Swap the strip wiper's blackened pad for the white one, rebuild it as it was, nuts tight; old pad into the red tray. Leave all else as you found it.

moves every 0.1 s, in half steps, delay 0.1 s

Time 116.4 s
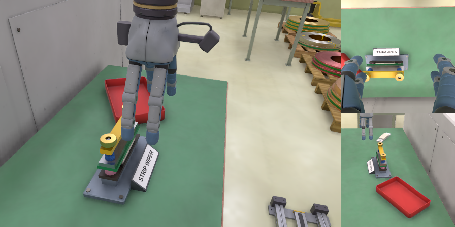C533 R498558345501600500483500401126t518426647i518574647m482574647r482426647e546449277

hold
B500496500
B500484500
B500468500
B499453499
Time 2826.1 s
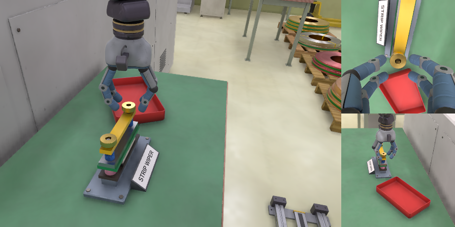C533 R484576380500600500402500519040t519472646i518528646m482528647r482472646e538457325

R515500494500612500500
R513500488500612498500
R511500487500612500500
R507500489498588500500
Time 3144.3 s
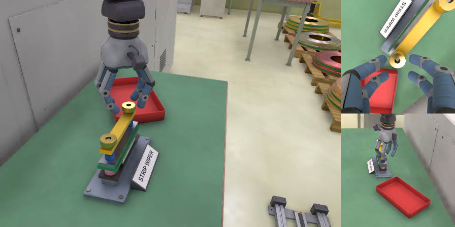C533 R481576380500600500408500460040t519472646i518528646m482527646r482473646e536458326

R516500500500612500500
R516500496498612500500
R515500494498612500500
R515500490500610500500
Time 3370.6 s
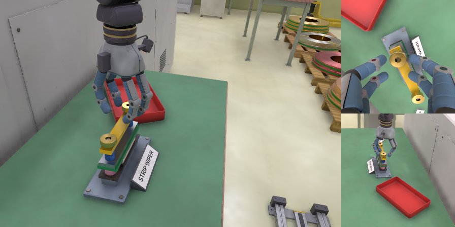C533 R481576372500600500583500445039t519472647i518528647m482527647r482473646e537456322

Rt500506500i500495500
Rt500506500i500495500m500495500r500505500
Rt500505500i500495500m500495500r500505500
Rt500501500i500495500m500495500r500505500
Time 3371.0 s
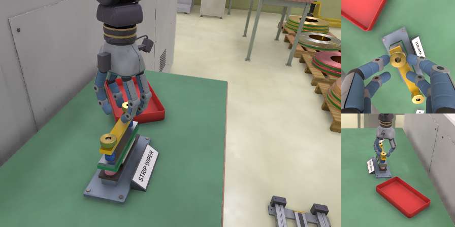C533 R481576372500600500583500445027t519479647i518522647m482522647r482478646e537456322

Rt500504498i500495498m500496499r500503499
Rt500508497i500489496m500492497r500508497
Rt500513495i500483493m500487494r500513494
Rm500488495r500512495
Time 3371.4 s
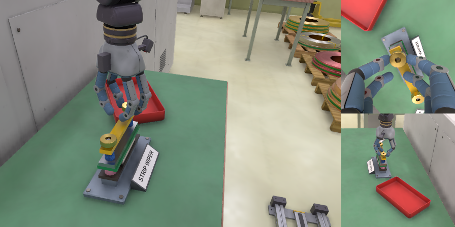C533 R481576372500600500583500445025t519480647i518521646m482513644r482487644e537456322

R502500500500496500500t500514496i500483494m500491497r500509497
R502500500500486500500i500483494m500496499
R506500497500470500500r500502500
R508500497500450500500t500512496i500484495m500499500r500501500
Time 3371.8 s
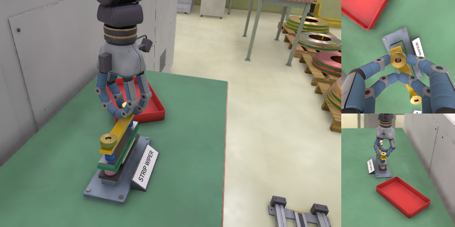C533 R481576372500600500589500454024t519481647i518521646m482507642r482493642e537456321

R512500497500426500500t499509497i500488497m500503502r500497502
R516500496502402500500t499507497i500491497m500506502r500494502
R518500500502388500500t499506498i500493498m500507503r500493503
R518500502500382500500t499505498i500494498m500507502r500493502
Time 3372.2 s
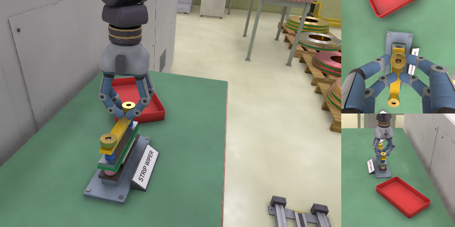C533 R484576371500600500599500514025t519480647i518521646m482511644r482489644e539455321

R517498508500382500500t499506498i500493498m500503501r500497501
R515498510502380500500t499508497i500489497m500498499r500502499
R512500513502380500500t500511496i500485495m500493497r500507497
R508500515500382500500t500512496i500483495m500491497r500509497
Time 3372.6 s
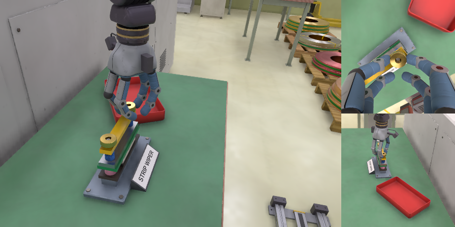C533 R487576373500600500564500576025t519480647i518521647m482513644r482487644e540455321

R506500515500382500500
R502500518502382502500i500484495m500497499r500503499
R500500518502380500500t499509497i500486496m500502501r500498501
R500500518500380500500t499507498i500490497m500505502r500495502
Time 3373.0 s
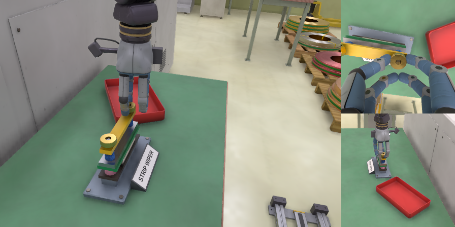C533 R487576377500600500478500597024t520481647i518521647m482507642r482493642e540455323

R494500515500380500500t499505498i501492497m500507502r500493502
R490500515502382500500t499504499i501494498m500507502r500493502
R485500512502382500500t499504499i501495499m500506502r500494502
R483500508502380500500t499506498i501492497m500501500r500499500
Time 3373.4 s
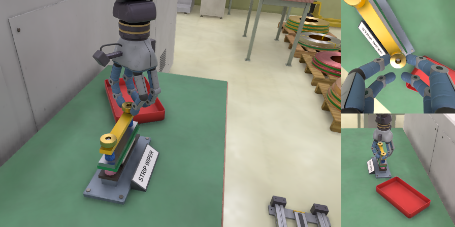C533 R485576379500600500413500550025t519480647i518521647m482515645r482485645e538457325

R483498506500380500500t499510496i501488496m500495498r500505498
R482500500500382500500t499511496i501486495m500492497r500508497
R482500498502382502500t499512496i501485495m500492497r500508497
R481498496502382502500i501485495
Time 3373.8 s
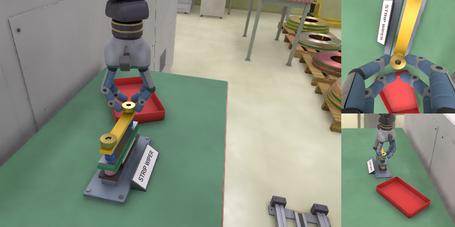C533 R482576380500600500405500470024t519480647i518520646m482509643r482491643e536458326

R483498492500382500500t499511496i501487496m500499500r500501500
R485500490500382500500t499510497i501488497m500501501r500499501
R488500485500380500500t499509497i501490497m500503502r500497502
R490498483502380502500t499508498i501492498m500504502r500495502
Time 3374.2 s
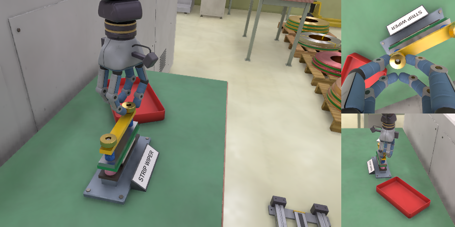C533 R480576378501600500458500409024t519480647i518520647m482508643r482492643e535458325

R492500483502380502500t499507498i501494498m500506502r500494502
R500500480500382502500t499505499i501495499m500506502r500494502
R500500482500394500500t499505498i501497499m500506501r500495501
R505500487500416500500i501496499
